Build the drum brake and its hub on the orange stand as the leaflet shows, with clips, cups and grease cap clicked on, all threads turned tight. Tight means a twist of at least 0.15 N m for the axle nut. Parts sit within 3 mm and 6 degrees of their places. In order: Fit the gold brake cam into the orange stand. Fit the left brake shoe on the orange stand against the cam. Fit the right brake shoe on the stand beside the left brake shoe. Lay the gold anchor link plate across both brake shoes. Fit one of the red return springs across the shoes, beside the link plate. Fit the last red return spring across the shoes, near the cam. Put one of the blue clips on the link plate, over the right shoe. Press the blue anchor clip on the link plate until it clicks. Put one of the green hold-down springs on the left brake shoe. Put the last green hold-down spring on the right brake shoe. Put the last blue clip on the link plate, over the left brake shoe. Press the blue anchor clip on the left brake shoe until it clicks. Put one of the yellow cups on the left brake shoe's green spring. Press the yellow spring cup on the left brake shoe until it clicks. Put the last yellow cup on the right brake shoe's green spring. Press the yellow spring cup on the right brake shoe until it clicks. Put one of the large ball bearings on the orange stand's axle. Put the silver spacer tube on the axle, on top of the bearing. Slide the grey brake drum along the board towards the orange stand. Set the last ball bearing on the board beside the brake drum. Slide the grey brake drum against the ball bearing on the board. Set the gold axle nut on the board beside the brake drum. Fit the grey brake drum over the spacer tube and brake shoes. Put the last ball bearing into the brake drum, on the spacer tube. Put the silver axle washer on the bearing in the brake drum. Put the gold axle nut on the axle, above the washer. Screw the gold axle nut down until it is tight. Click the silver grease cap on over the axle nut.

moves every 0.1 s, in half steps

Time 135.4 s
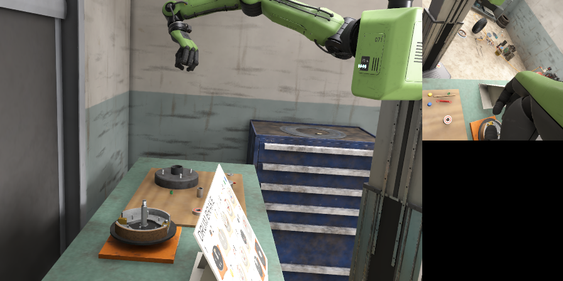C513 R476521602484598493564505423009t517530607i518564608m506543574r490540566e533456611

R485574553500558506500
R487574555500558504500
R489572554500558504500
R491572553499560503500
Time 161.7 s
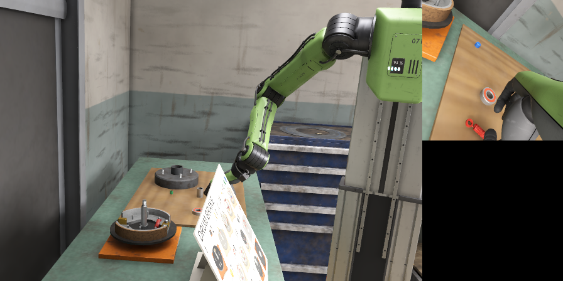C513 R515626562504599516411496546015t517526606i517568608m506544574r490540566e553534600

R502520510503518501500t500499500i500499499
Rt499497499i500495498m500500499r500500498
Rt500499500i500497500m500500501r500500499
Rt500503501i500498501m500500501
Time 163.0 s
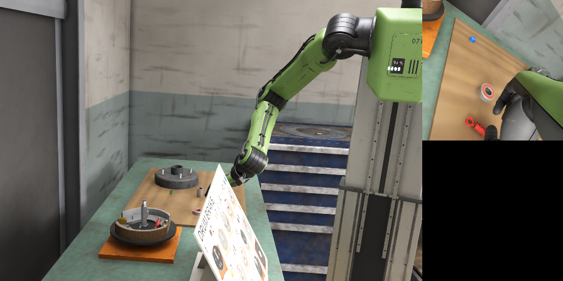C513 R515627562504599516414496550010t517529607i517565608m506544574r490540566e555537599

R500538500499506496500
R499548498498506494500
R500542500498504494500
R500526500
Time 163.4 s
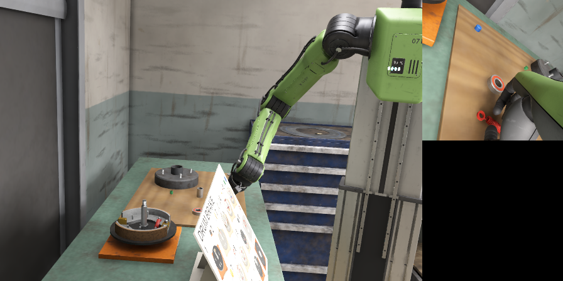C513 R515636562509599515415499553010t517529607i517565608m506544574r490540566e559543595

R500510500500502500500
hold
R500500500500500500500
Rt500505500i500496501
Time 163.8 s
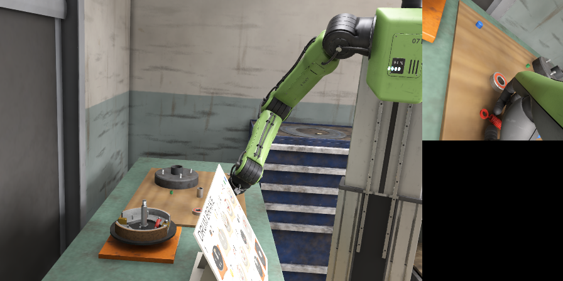C513 R515637562509598515416500554009t517530607i518564607m506544574r490540566e559544594

hold
Ri500495501
Rt500502500i500495500
hold
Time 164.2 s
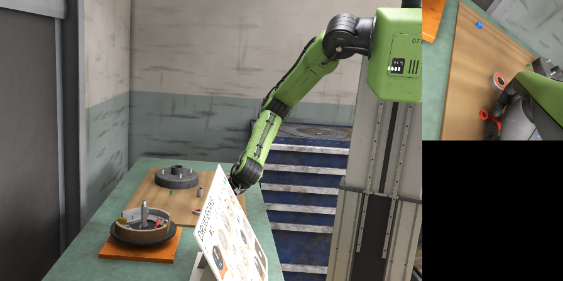C513 R515637562509599515416500554002t517534607i518559608m506544574r490540566e559544594

Rt500502500i500497500
Rt500500498i500498499m500500499r500500499
Rt501503497i501496498m500500497r500500497
Rt501505496i501493496
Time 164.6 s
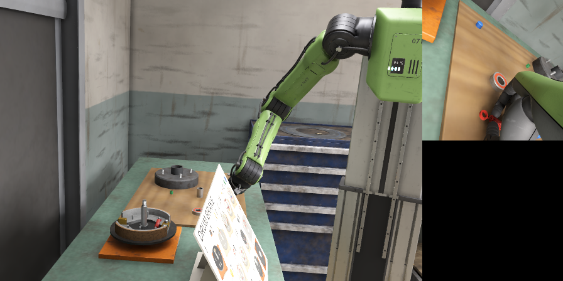C513 R515637562509599515416500554000t518535605i519557607m506544572r490540564e559544594

Ri501494497m500500497r500500497
Rt500506498i501493497m500500497r500500497
Rt501503500i501495499m500500497
Rt500501500i500497499m500500497r500500497
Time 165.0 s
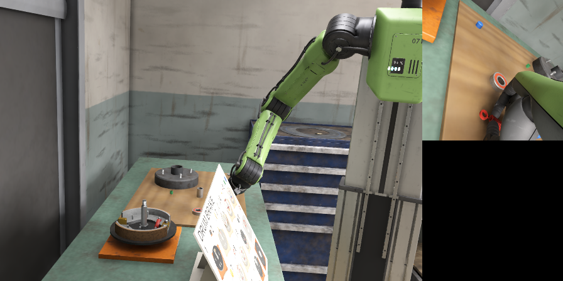C513 R515637562509599515416500554000t518535606i519557607m506544569r490540561e559544594

Rt500502500m500500497
Rt500503499i501496498m500500497r500501497
R500492500500496500500t500502499i500497499
R498474501503492501500m500501498r500501499
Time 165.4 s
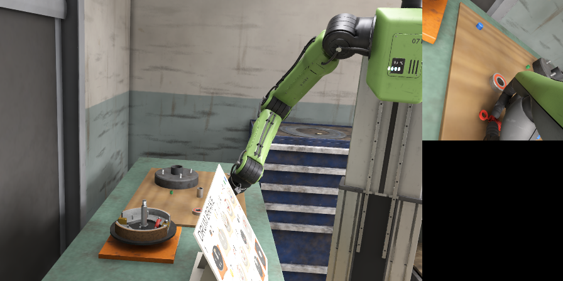C513 R515636562509598515415500552001t518535606i518557608m506544565r490541558e559543594

R491456504509482501500m500501499r500501500
R481442505519472499500
R474432504526464496500
R472424500533458496500i501497498
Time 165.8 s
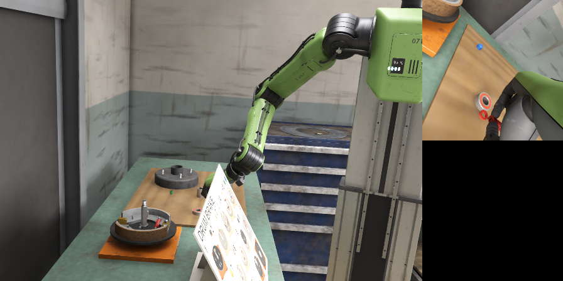C513 R510622564505595531405494531001t518535606i518557608m506545564r490542558e552535598

R473422498535458495500
R476422492535458495500t501504499i501496498r500500499
R478422487535458495500t501504498i501495497m500500499r500501499
R478422483537460496500t501505498
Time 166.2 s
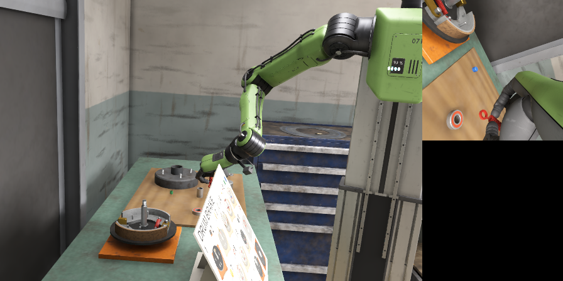C513 R504605563493583555400494498001t518535606i519556607m506545564r490543557e541524598

R476420477538460498500t500506498i501494497r500501499
R473418470538462498500t500507497i501493496
R466414464539466502500t500505498i501494497m500501499
R457412457536470505500t501506497i501494496
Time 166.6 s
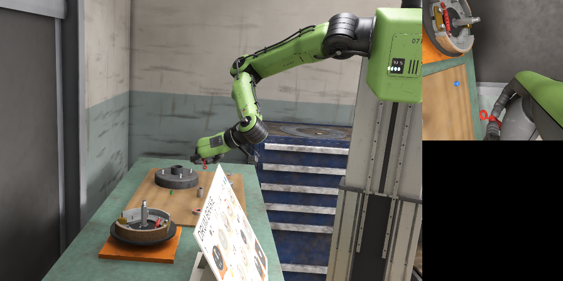C513 R497586556476565572405499469001t518535606i519556608m506545563r490543556e530515593

R446414450528480511500t501503499i501496498
R434422447517494515500t501504498i501495497
R421432447503508518500t500505498i501494497
R413440448488520520500i501494496
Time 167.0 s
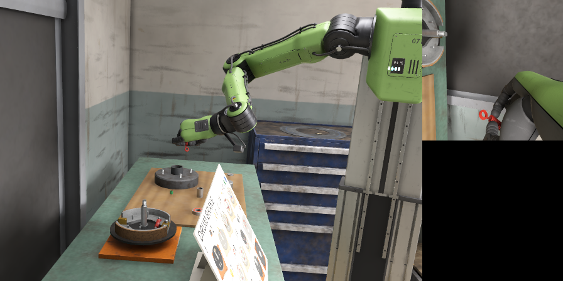C513 R481569545469555577406491468001t518535606i519556607m506546563r490543556e524514585

R420454456481524516500t500506497i501493496
R440472468479522513500t501507497i501492496
R463486482482516509500
R485496495
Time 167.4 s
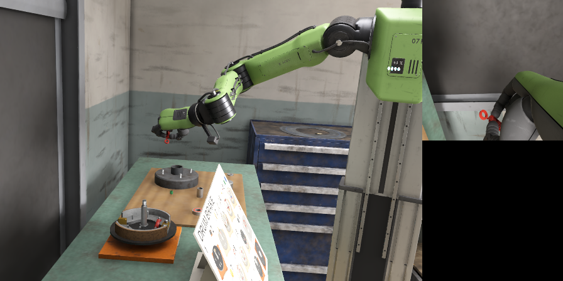C513 R470564538476563574403481484001t518535606i519556608m506546563r490543556e522520577

Rt500506498i501494496
Rt500503500i501496498
Rm500499501
R486510491491504499500r500499501
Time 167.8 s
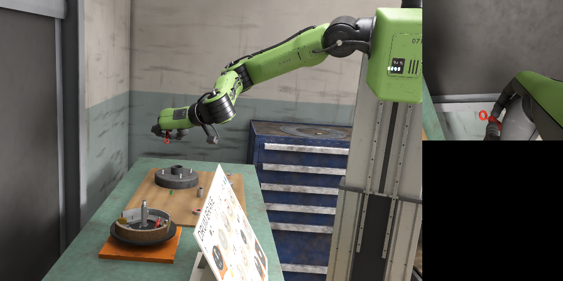C513 R470564538475564573403480485001t518534607i519556608m506545563r490543556e522519577

R457528478476512499500m500499502
R439548464465518499500
R432562452457518495500t501505498
R436572441455516494500i501495497m500500499
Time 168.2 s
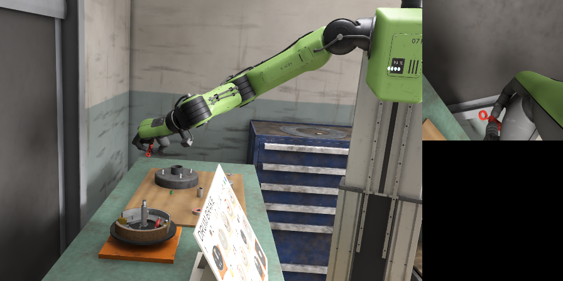C513 R457576529486582556402481503001t518535607i519556608m506544565r490542557e524530568

R448578434457510493500t501506497i501494496r500501499
R462580431459504495500t501507497i501493496m500501499
R473586431464498495500m500501499
R484588442472492494500t500507497i501492496
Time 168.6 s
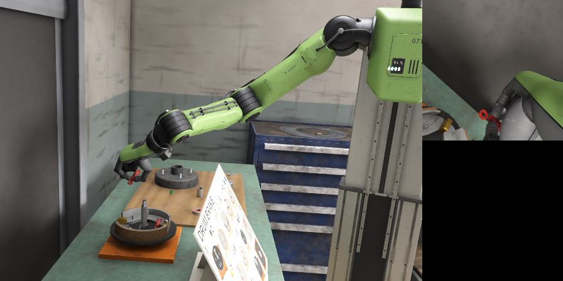C513 R449595514493595532401489510001t518535606i519556608m506545563r490543556e527539553

R493590462481486495500
R499584481485486495500
R502576495490492495500
R502566499491498495500
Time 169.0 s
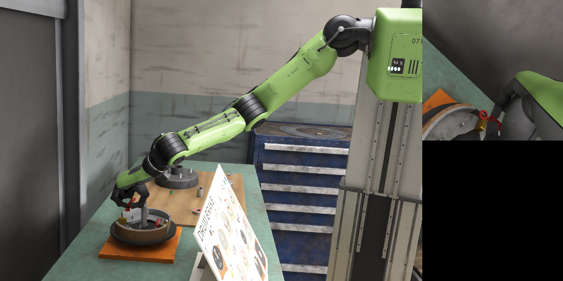C513 R449610510495597523400494503001t518535607i519556608m507545563r490543556e531543545

R500558500493500494500
R500542500496500495500t501506498i502493496
hold
R501502502t500504498i501494496
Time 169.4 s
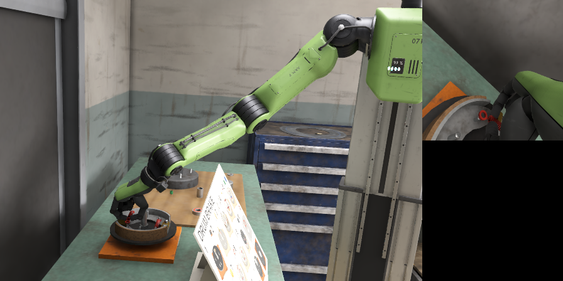C513 R449619510499598519400498503001t518535607i520556608m507545563r490543556e531543539

Rt500502499i500496497
Ri500497498m500499502r500499501
R500500500500502500500m500499503r500499502
R500504500499504498500
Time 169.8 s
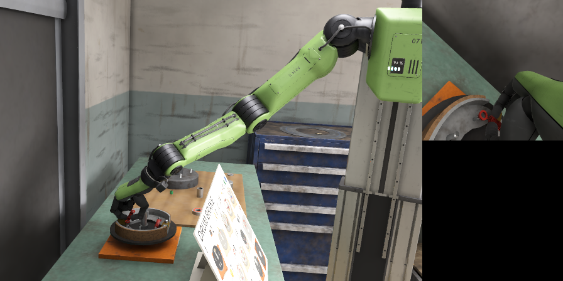C513 R449619511499598519400498504001t518534607i519556608m507544565r490542558e531543539

R502508499497504499500
R502512499497502499500
R500516500497500497500
R499518498
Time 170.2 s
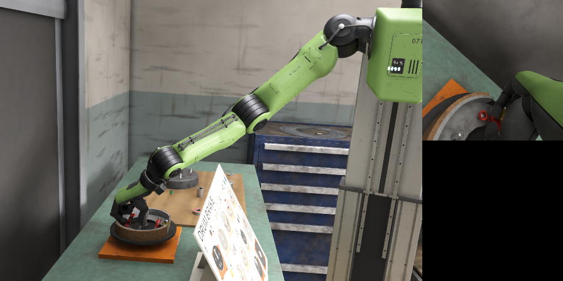C513 R449623510501599517400500506001t518534607i519556608m506544566r490542558e531543536

R500514500
hold
R500500500500500500500
hold
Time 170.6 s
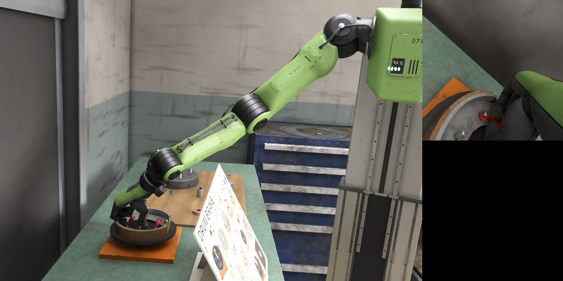C513 R449624510501599517400500505001t518534607i519556608m506544566r490542558e531542534

hold
Rt500502499i500498499
Rt501500500i500499500
Rt500498500i500502500
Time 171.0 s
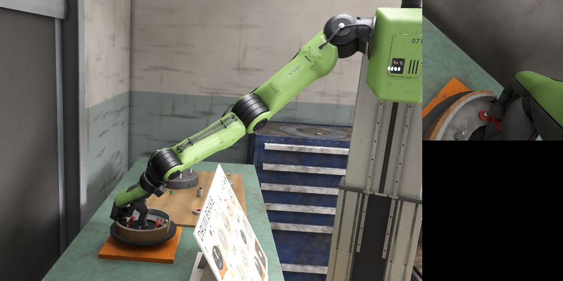C513 R449624510501599517400500505002t518534607i519556608m507544566r490542558e531542534

Rt500497501i500503500
Rt500498500
hold
R500488500500506500500
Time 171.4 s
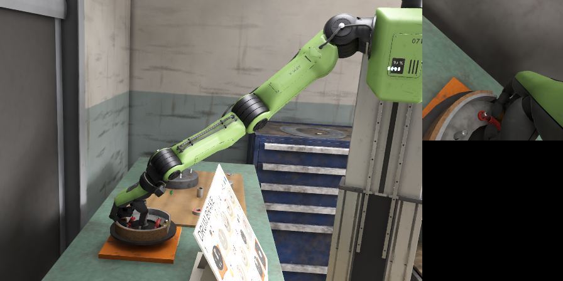C513 R449624510501599517400500506006t518531607i519559608m507544566r490542558e531542534

R500466500503514501500
R500444500503522501500t500501500i500501500m500500502r500499502
R500428500503530501500t500502500m500499505r500499505
R499416498503536501500t500502499m500500506r500499505
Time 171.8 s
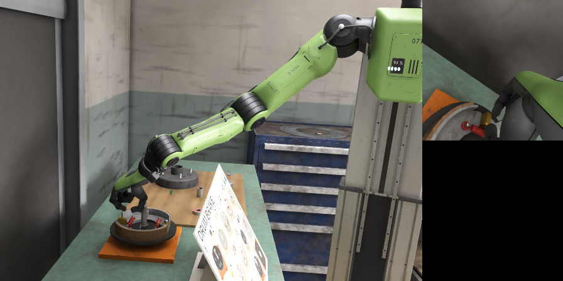C513 R449611510503598518403499525005t518532607i519560608m507543569r490541562e529542538

R497408499503536501500m500500505r500499505
R499412498503532501500m500500503
R500424500502528499500m500500502
R503450501502518499500r500500501
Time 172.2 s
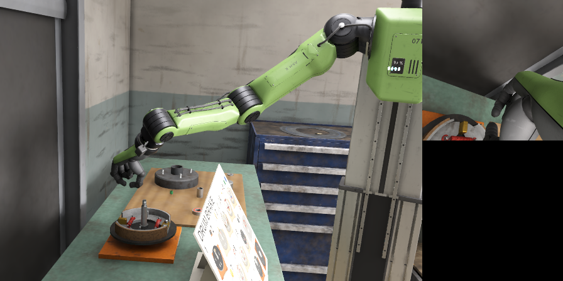C513 R449593510507598518411498546004t518533606i519560608m507544574r490540565e526537538

R503478501502508499500
R501496502
hold
hold
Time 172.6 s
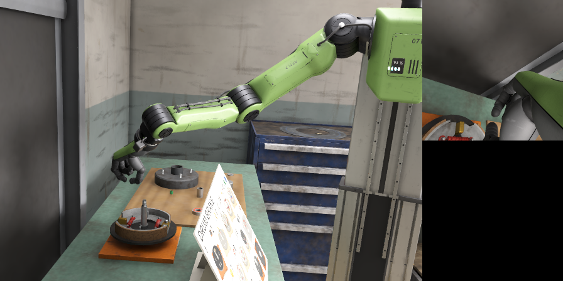C513 R449592510507598518412498547004t518533606i519560608m507544574r490540566e525536537

B500500497
B500500491
B500500486
B500500489
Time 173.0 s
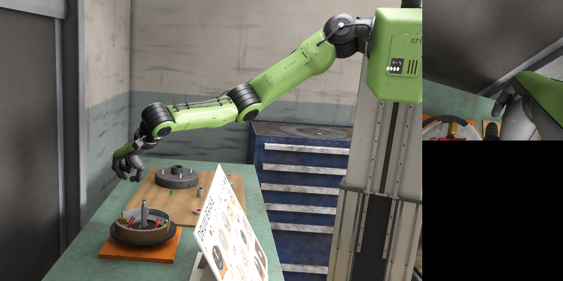C513 R448592515508598518413498550004t518533606i519560608m507544574r490540566e525536540

hold
hold
hold
Rt499500501i499501501
